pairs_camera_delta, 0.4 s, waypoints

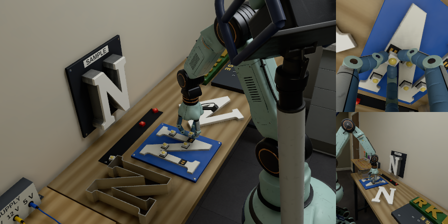R 90 81 1371, 5 80 59, -51 53 -68, 17, tips 0 -15 146, 16 9 146, -14 8 146. Base. Camera 1798, -5 -80 -60

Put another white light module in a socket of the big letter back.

position x=+0 y=+9 z=+5 rotation rx=-0.2 ry=+0.2 rz=+0.6 grip=-15 thumb thumb_x=+0 thumb_y=+11 thumb_z=-5 index index_x=-15 index_y=-9 index_z=-8 middle middle_x=+17 middle_y=-9 middle_z=-9 | base forward=+0 left=+0 turn_left=+0.0
